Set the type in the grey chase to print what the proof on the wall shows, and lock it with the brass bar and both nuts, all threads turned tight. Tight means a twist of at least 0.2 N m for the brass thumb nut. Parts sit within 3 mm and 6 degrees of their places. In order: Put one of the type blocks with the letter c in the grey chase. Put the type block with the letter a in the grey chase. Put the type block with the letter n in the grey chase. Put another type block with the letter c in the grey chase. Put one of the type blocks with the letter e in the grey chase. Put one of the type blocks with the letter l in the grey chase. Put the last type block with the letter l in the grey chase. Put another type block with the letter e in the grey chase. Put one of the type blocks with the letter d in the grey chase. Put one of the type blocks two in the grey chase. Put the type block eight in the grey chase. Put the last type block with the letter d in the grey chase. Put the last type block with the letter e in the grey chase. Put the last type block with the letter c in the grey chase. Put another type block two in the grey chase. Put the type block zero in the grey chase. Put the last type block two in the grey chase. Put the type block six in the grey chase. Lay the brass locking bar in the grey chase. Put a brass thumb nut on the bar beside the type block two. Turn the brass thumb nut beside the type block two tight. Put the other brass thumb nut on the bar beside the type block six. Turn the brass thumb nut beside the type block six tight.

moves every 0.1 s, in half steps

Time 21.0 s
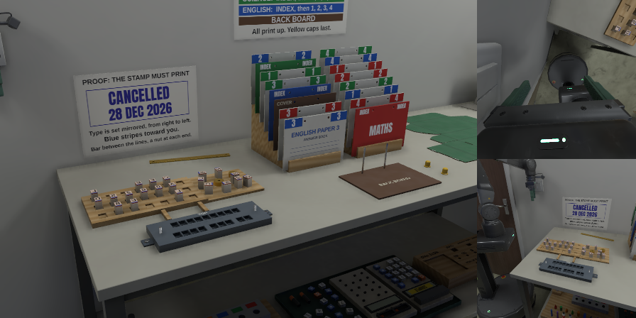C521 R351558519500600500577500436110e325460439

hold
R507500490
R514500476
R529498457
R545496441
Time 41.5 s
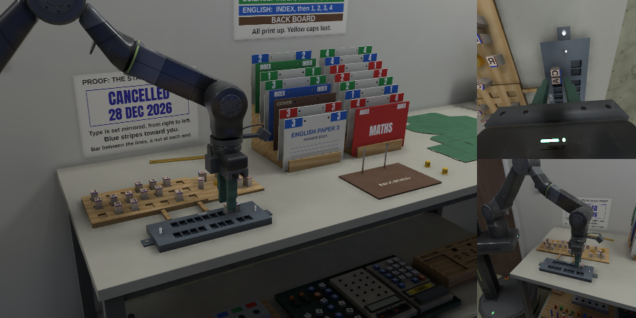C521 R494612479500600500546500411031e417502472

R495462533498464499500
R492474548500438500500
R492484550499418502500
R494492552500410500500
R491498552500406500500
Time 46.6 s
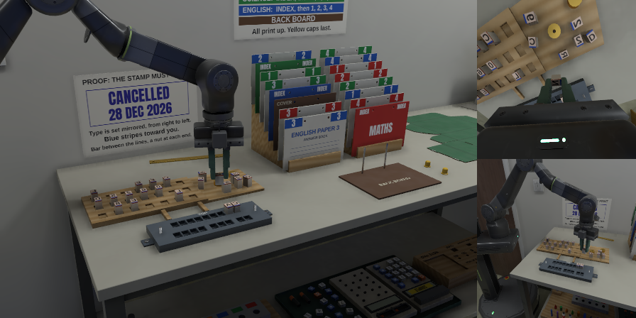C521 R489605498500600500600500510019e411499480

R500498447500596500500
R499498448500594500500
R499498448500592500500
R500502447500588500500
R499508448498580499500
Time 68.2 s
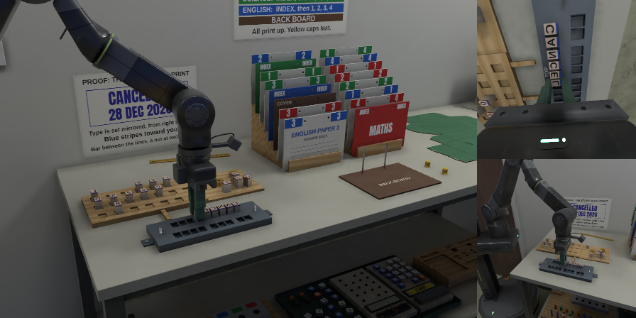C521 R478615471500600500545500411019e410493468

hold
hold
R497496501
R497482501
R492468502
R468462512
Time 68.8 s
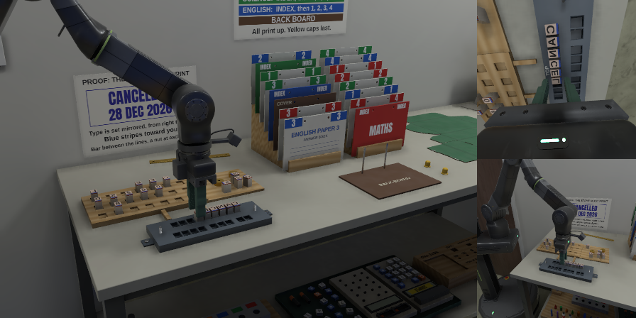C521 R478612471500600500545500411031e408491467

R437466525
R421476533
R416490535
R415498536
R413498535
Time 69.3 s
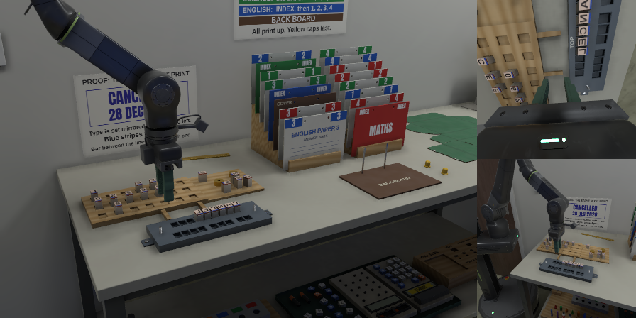C521 R458607479500600500545500411031e395481470

R413498535
R413498535
R413498535
R413498535
R415500536
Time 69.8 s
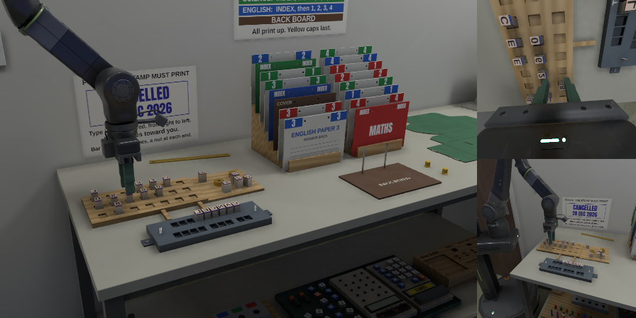C521 R435607489501600500545500411031e381475474

R416500535
R420502532
R426506530
R446514522
R467518513
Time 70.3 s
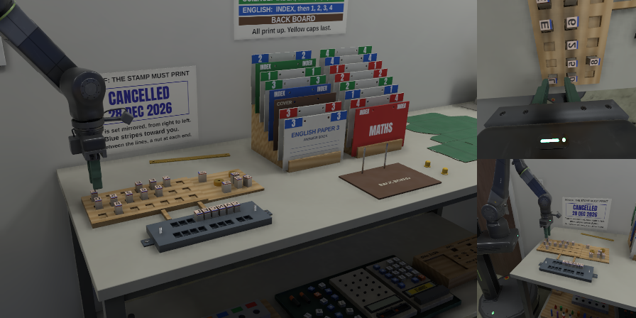C521 R417608496501600500545500411031e371471478

R484512506
hold
R498500499500502500500
hold
hold
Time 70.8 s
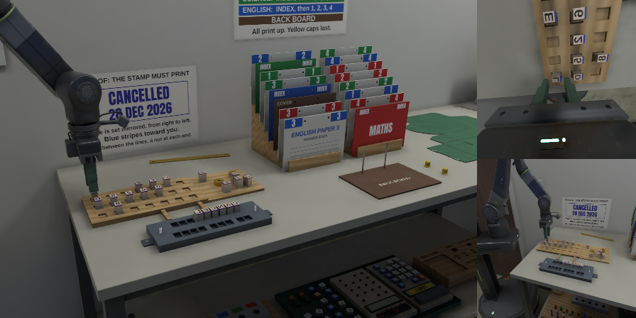C521 R414611498500600500544500410031e371472480

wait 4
R501500498
hold
hold
hold
R498510499
R498520499500498500500
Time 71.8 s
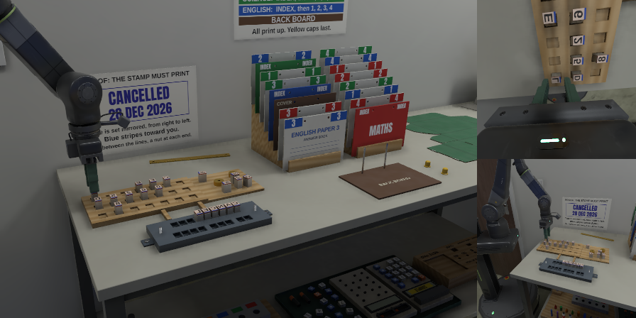C521 R414612498500600500544500410031e372473480

R498520499
R498514499500500500500
R498508499
hold
hold
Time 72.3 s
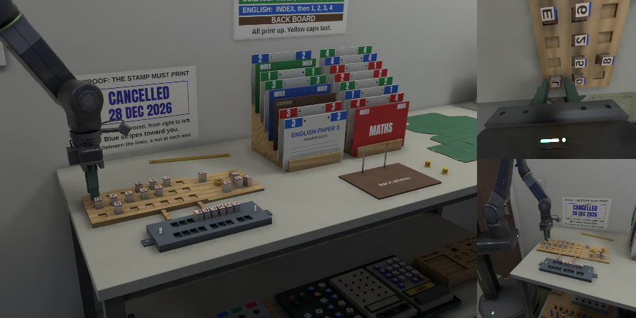C521 R414615498500600500545500410031e374474483

R498498499500500500469
hold
hold
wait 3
R498496499
R498482499
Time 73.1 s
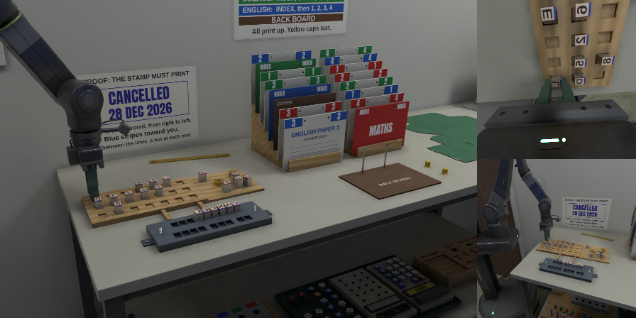C521 R414615498500600500545500410019e374474482

R500468500
R505458496
R514458490
R539468478
R566480467
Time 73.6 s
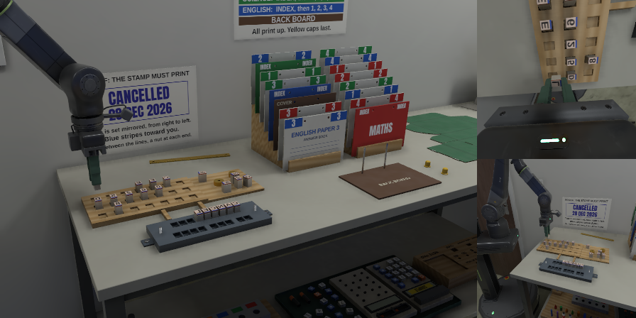C521 R418606495500600500545500410019e370470476

R583492460
R588498456
R589500454
R591498456
R591498456
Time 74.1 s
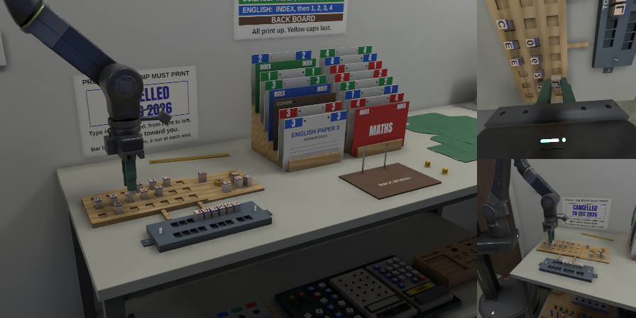C521 R440605485499600500545500410019e384475472

R588498456
R588500456
R588500456
R580504460
R568508464
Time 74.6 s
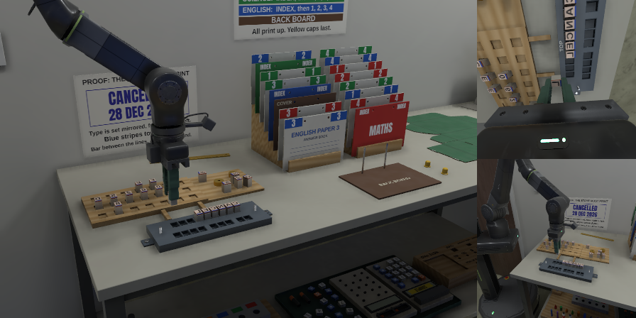C521 R466605473499600500545500410019e399483467

R549512475
R530512484
R512508493
hold
hold
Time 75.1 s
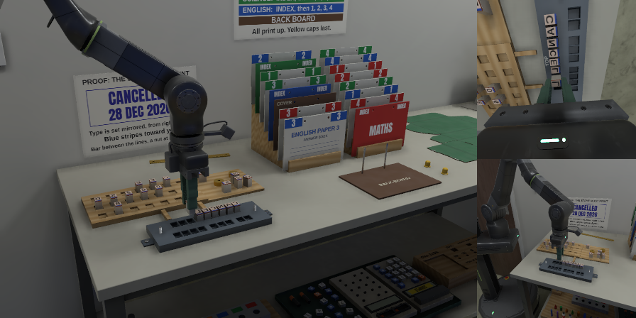C521 R474608469500600500545500410019e405488466

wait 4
R496496499
hold
hold
R497498501
hold
R497500501
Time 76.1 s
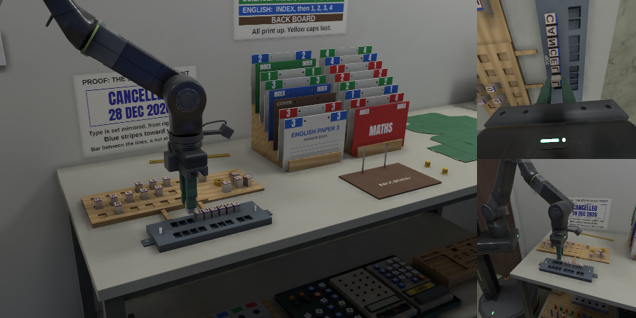C521 R474608469500600500545500410019e405488466

R497512501
R497522501
R497524501
R498522499
R498518499
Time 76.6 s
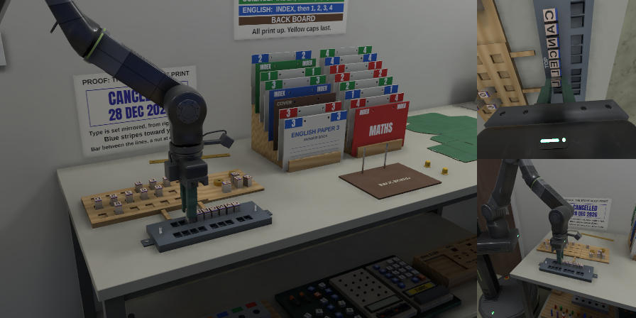C521 R474614469500600500545500410019e407490467

R498514499
R497508501
R497502501
hold
hold
R497498501500500500512
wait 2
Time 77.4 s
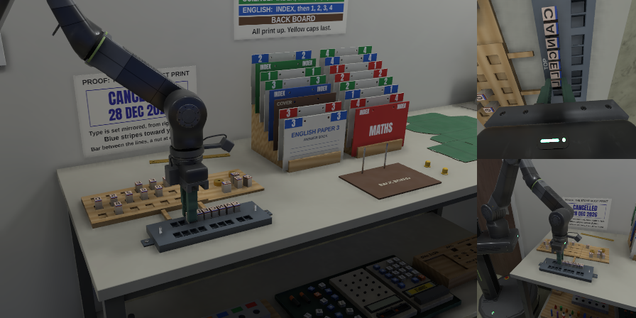C521 R474615469500600500545500410019e408491467

hold
hold
hold
R498490499
R498474499
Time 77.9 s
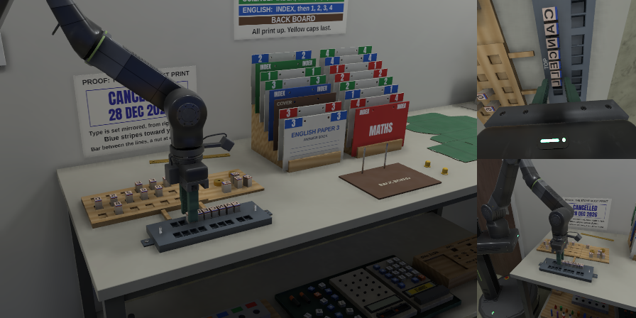C521 R474614469500600500545500410031e408491467

R487462515
R472462541
R457472567
R447486580
R445494584
